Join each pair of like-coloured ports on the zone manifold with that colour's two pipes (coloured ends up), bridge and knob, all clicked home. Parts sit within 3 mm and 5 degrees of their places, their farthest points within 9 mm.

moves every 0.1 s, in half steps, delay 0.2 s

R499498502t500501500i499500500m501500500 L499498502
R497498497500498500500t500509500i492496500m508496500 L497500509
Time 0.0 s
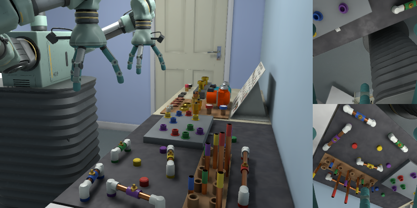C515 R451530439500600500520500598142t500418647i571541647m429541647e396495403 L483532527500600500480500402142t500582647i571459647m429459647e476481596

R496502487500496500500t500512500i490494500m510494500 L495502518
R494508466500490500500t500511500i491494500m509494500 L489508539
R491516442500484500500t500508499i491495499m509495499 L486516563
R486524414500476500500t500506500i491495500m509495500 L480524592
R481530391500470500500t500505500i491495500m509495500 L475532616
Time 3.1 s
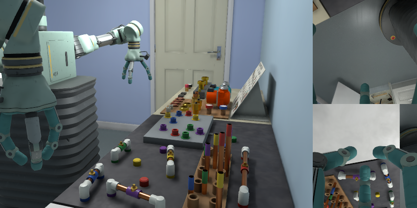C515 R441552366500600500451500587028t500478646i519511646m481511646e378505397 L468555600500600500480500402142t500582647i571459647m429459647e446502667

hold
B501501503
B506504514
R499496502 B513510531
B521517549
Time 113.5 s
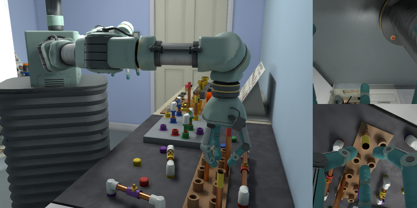C515 R532570398500600500410500544028t500478646i519511646m481511647e464509418 L454555632500600500521500402142t500582647i571459647m429459647e407502684

hold
hold
hold
hold
hold
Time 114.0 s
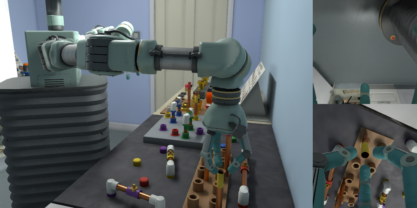C515 R532572396500600500410500544028t500478646i519511646m481511647e465511418 L454555632500600500521500402142t500582647i571459647m429459647e407502684

R495496506
R496496507
hold
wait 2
R496508501502502499500
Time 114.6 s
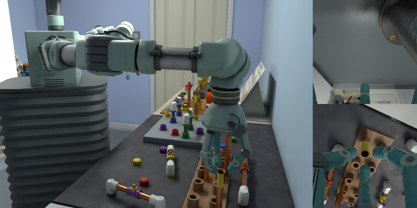C515 R532572397500600500410500544028t500478646i519511646m481511647e465511418 L454555632500600500521500402142t500582647i571459647m429459647e407502684

R496520501
R496532501
R496534501t500504500i497498500m504497500
R496528501t500510500i492495500
R496520501t500505500i496498500m505497500
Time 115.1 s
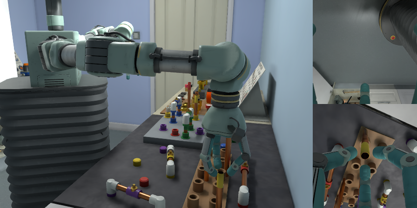C515 R532575397500600501411500545028t500478646i519511646m481511647e465512418 L454555632500600500521500402142t500582647i571459647m429459647e407502684

Rt500505500i496497500m505497500
Rt500501500i499499500m501499500
Rt500504498i494497497m505497497
Rt500509496i489494494m510494494
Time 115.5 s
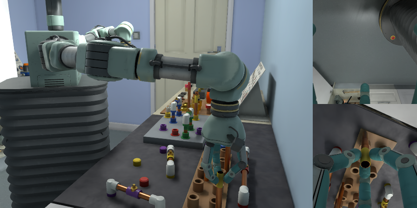C515 R532579397500600501411500545015t500485646i514508647m486508647e465514418 L454555632500600500521500402142t500582647i571459647m429459647e407502684

Rt500511495i486492492m513493492
hold
hold
R496480501
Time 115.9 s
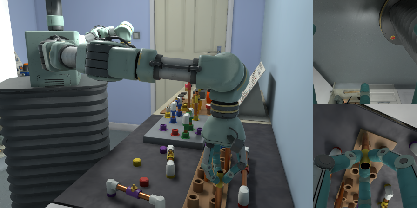C515 R532579397500600501411500545010t500488646i511507646m488506646e465514418 L454555632500600500521500402142t500582647i571459647m429459647e407502684

R497460503
R497424509
R496394522500502500500
R492376549500506500500
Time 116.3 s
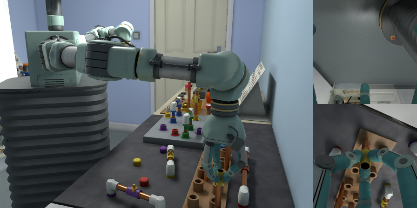C515 R532578397500600501411500545009t500488646i511507645m488506645e465513418 L454555632500600500521500402142t500582647i571459647m429459647e407502684

R488376577500510500500
R483390603498514501500
R481406623498516501500
R481422636500518500500
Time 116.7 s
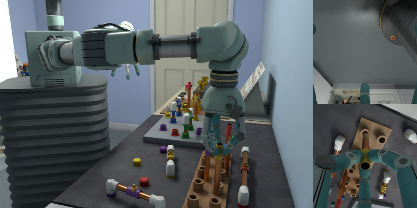C515 R532561402500600501412500547009t500488646i511507645m488506645e462506416 L454555632500600500521500402142t500582647i571459647m429459647e407502684

R479436644500520500500
R478450649502520499500
R478462653501520502500
R478472655502520501500e528482525
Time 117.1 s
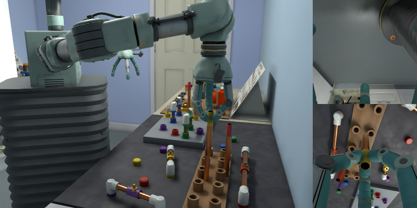C515 R529548422501600500416501555009t500488646i511507645m488506645e460502415 L454555632500600500521500402142t500582647i571459647m429459647e407502684

R479480657501520502500i489492494m512494494
R478488655502522499500
R478492655500522500500
R478496655502522499500
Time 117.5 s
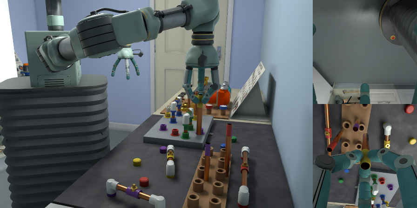C515 R526543445500600500423500563009t500488646i511507646m488506645e463499418 L454555632500600500521500402142t500582647i571459647m429459647e407502684

R478498655502520501500
R479498657502520501500
R479498657502520499500
R479498657500522500500
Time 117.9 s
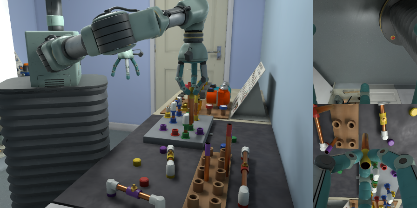C515 R523543470500600500431500572009t500488646i511507646m489506646e471498425 L454555632500600500521500402142t500582647i571459647m429459647e407502684

R478498655500522500500
R478498655500522500500
R478498655502522499500
R478498655502520499500
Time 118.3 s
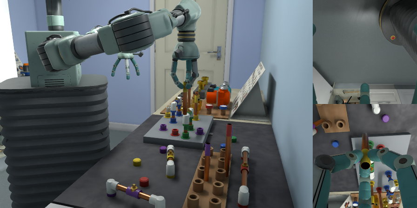C515 R521543494500600500439500579009t500488646i511507646m489506646e481498437 L454555632500600500521500402142t500582647i571459647m429459647e407502684

R478498655502520499500
R478498653502520499500
R478496653502522499500
R478498653502522499500
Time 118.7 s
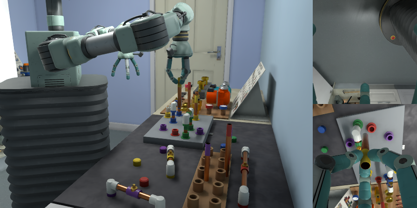C515 R518543518500600500448500585009t500488646i511507646m489506646e491498455 L454555632500600500521500402142t500582647i571459647m429459647e407502684

R478496655502522499500
R480498654502520499500
R480500653502520499500
R479508651500520500500
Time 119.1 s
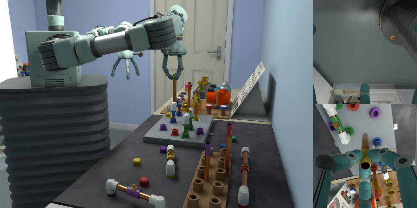C515 R515543543500600500458500591009t500488646i511507646m489506646e498498476 L454555633500600500521500402142t500582647i571459647m429459647e407502684

R480522646500520500500
R481550631500518500500
R484578612502516499500
R487596581
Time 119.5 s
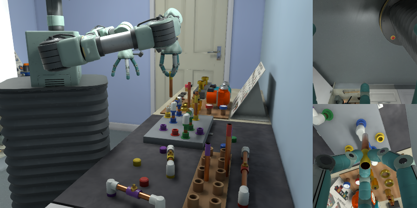C515 R512544567500600500469500595009t500488646i511507646m489506646e498498499 L454555633500600500521500402142t500582647i571459647m429459647e407502684

R491598553502508499500
R494580527
R497556511
R497530503
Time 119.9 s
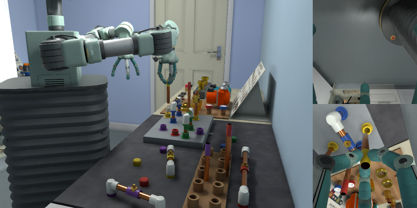C515 R510557583500600500475500597009t500488646i511507646m489506646e497508514 L454555633500600500521500402142t500582647i571459647m429459647e407502684

R498512499
Rt500510495i488492493m510494494
hold
hold
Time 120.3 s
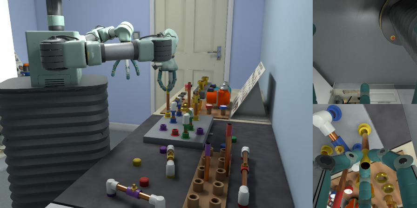C515 R510565584500600500477500597009t500488646i511507646m489506646e497513515 L454555633500600500521500402142t500582647i571459647m429459647e407502684

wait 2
R499498496
R500498494
R500498492
hold
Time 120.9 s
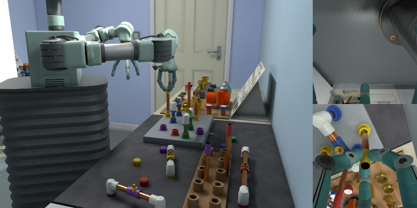C515 R510565584500600500476500597009t500488646i511507646m488506646e497513515 L454555633500600500521500402142t500582647i571459647m429459647e407502684

hold
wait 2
R498506499
R498514499498500499500
R498518499
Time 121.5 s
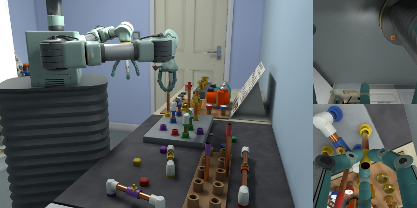C515 R510565583500600500476500597009t500488646i511507646m488506646e497513514 L454555633500600500521500402142t500582647i571459647m429459647e407502684

R498518499
R498518499500500500500
R497518497
hold
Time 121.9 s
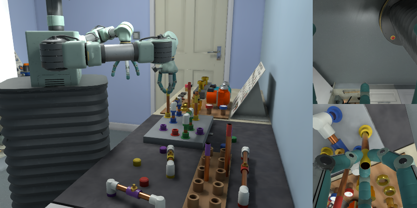C515 R510568584501600499476501597009t500488646i511507646m488506646e497514515 L454555633500600500521500402142t500582647i571459647m429459647e407502684

R499506496
hold
hold
hold
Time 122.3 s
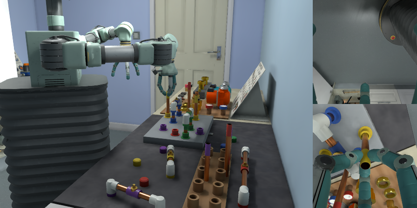C515 R510570584500600499476501597009t500488646i511507646m488506646e497516515 L454555633500600500521500402142t500582647i571459647m429459647e407502684

R497510497t500512494i486490491m513493493
R497520497t500517490i480487486m519490488
R497532497t500518490i479486485m520489487
R498534499t500517490
R498534499
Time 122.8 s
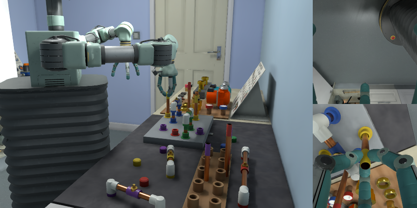C515 R510572584500600499476501597009t500488646i511506646m489506646e497517515 L454555633500600500521500402142t500582647i571459647m429459647e407502684

R497538497
R499540496t500518490i477487484m523487484
R501536496t500520489i475486482m525486482
R499524498t500523486i472484479m528485479
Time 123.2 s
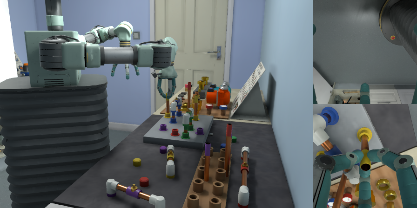C515 R509574584501600500476500597008t500489645i511506645m489506645e497519515 L453554632500600500521500402142t500582647i571459647m429459647e407502684

R498512499t500524485i471483477m529484477
R498500499t500525484i470483476m529484476
R497492497
R497490497
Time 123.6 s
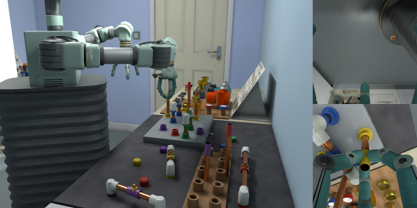C515 R510574584501600500477501597007t500489645i510506644m489505644e497519515 L454555632500600500521500402142t500582647i571459647m429459647e408502684

hold
hold
hold
Rt500513493i484491490m516491490
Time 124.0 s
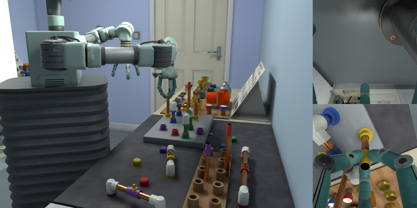C515 R510574584500600499476501597008t500489645i511506645m489506645e497518515 L454555633500600500521500402142t500582647i571459647m429459647e407502684

R498494499t500499500i500499500m501500500
Rt500498500i501501500m499501500
R498494499t500498500i502501500m498501500
R498480499t500497499i502502499m498501499e498498507
R500462494t500501499i499500499m501499499
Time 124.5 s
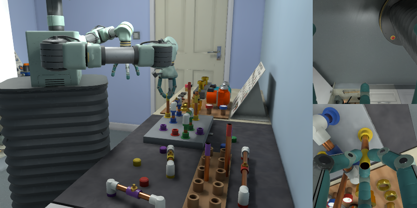C515 R510573584500600499476501597012t500486646i512507646m488506646e497518515 L454555633500600500521500402142t500582647i571459647m429459647e407502684

R510434478500498500500t500492500i507504500m493504500
R526416454500496500500t500487501i512507501m489507501
R545424421500494500500t500487501m489507501
R562448393500492500500t500492501i508505501m492505501
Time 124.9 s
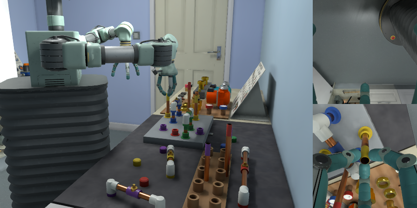C515 R510569583500600499476501597016t500484645i514508645m486507645e497516514 L454555633500600500521500402142t500582647i571459647m429459647e407502684

R573476375500490500500
R577492368500488500500
R578502365500488500500t500499500
R578510365500488500500
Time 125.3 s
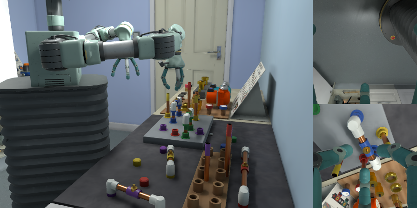C515 R518560570501600499473501596042t500471646i525514646m475514646e500509502 L454555633500600500521500402142t500582647i571459647m429459647e407502684

R579516367500488500500
R577522368500488500500
R577530368500488500500
R575536370500488500500
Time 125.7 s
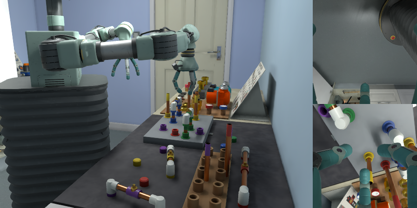C515 R531561549500600500466501594043t500470646i525515646m475514646e500508486 L454555633500600500521500402142t500582647i571459647m429459647e407502684

R576544372500488500500
R573554375500490500500
R572564378500490500500
R567576383500490500500
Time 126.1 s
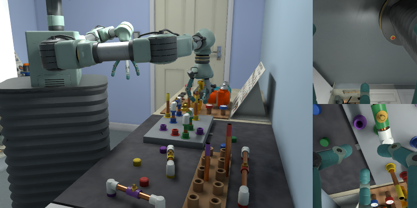C515 R543566530500600500460500592043t500470646i525515646m475514646e499510474 L454555633500600500521500402142t500582647i571459647m429459647e407502684

R562588393499490498500
R554600404499492498500
R542602426499494498500
R528596448
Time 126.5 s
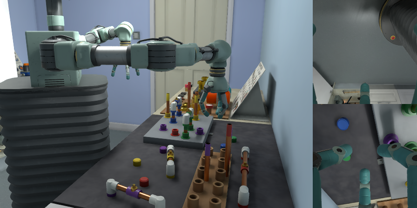C515 R554577511499600500455500589043t500470646i525515646m475514646e498516469 L454555633500600500521500402142t500582647i571459647m429459647e407502684

R514578471
R505556484
R500530494
hold
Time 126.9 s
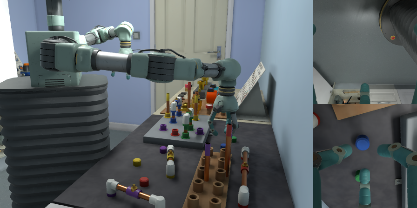C515 R560593502500600500453500588043t500470646i525515646m475514646e498525470 L454555632500600500521500402142t500582647i571459647m429459647e407502684

hold
hold
hold
R498498499500498500500
R498504499
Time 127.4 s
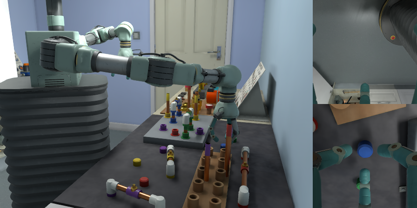C515 R561597501500600500453500588043t500470646i525515646m475514646e498528470 L454555633500600500521500402142t500582647i571459647m429459647e407502684

R498518499
R496530499502498499500t500505500i497498500m504498500
R496538499
R496534499t500505500i497498500
R498526499t500505500i496498500m504498500
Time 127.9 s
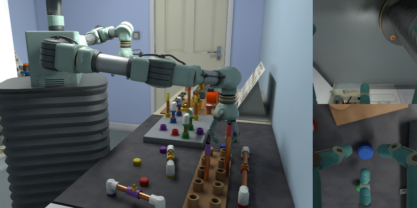C515 R561599501500600500452500588042t500471646i525515646m475514646e498529471 L454555633500600500521500402142t500582647i571459647m429459647e407502684

R498514499t500505500
Rt500505500i497498500m503498500
Rt500505500i497498500m504498500
Rt500505500i497498500
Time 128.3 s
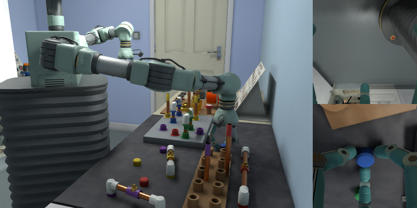C515 R561604501500600500451500587031t500478646i521512646m480512646e497532472 L454555632500600500521500402142t500582647i571459647m429459647e407502684

Rt500502500i496498500m504498500
Rt500504498i495497498m505497498
Rt500510495i487492493m513492493
Rt500517491i479488487m521488487
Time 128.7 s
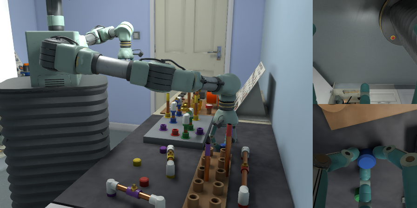C515 R561605501500600500451500587025t500482647i519511647m482511647e497532472 L454555633500600500521500402142t500582647i571459647m429459647e407502684

Rt500517491i478487487m522487487
Rm521488487
Ri479488488
hold
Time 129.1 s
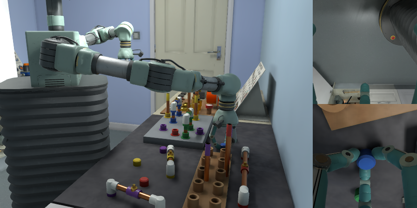C515 R561605501500600500451500587021t500483646i517510646m483510646e497532472 L454555633500600500521500402142t500582647i571459647m429459647e407502684

Rm520488488
R496496501
hold
hold
R496498499
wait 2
R496482499
R494462502
R490428514500498500500
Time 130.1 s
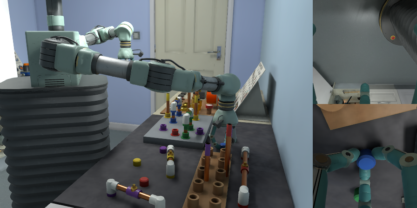C515 R561605501500600500451500587021t500483646i517510646m483509646e497532472 L454555633500600500521500402142t500582647i571459647m429459647e407502684

R483402526500494500500
R472382546500490500500
R462378562500488500500
R452386582500484500500
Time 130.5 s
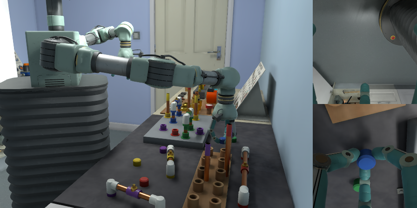C515 R560597503500600500451500587021t500483646i517510646m483509646e497527470 L454555632500600500521500402142t500582647i571459647m429459647e407502684

R445396594500482500500e508450525
R440410604501478502500
R438420611501478502500
R433432617501476502500
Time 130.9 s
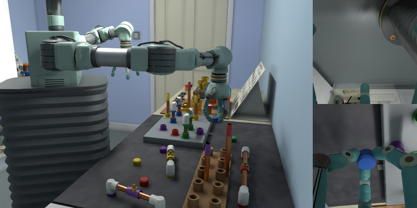C515 R554579514501600500444500583021t500483646i517510646m483509646e498517469 L454555632500600500521500402142t500582647i571459647m429459647e407502684

R430442622500476500500
R429454624500476500500
R427462625500476500500
R428472627500474500500
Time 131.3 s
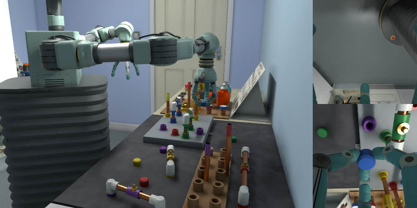C515 R544568532500600500434500575021t500483646i517510646m483509646e499511477 L454555633500600500521500402142t500582647i571459647m429459647e407502684

R426478627500474500500
R426488629500474500500
R428496627502474501500
R434506614502476501500
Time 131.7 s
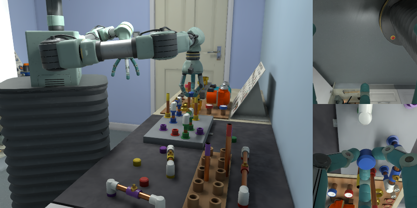C515 R533563552500600500425500566021t500483646i517510646m483509646e500508489 L454555633500600500521500402142t500582647i571459647m429459647e407502684

R444516597502480501500
R458520569502486499500
R473522542
R487514519
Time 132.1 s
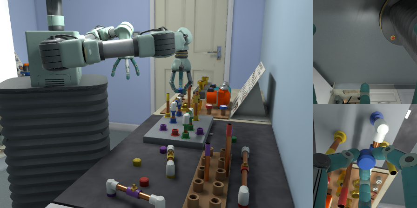C515 R523564571500600500417500555021t500483646i517510646m483509646e499508504 L454555633500600500521500402142t500582647i571459647m429459647e407502684

R494508506500498500500
hold
hold
hold
